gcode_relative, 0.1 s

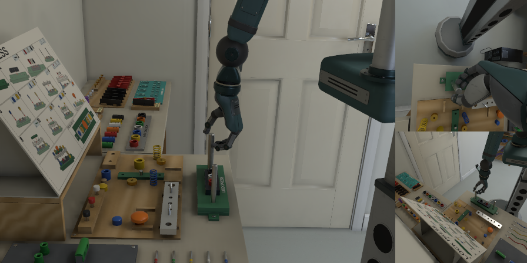R 257 406 111, 52 40 -75, -64 -41 -66, 26, tips 15 26 124, 24 67 125, 7 68 125. Base. Camera -768 759 558, 89 -27 -37, -28 -96 3

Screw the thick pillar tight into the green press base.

G91 G1 X0.0 Y-0.2 Z0.4 A-1.4 B0.9 C6.4 S26.2
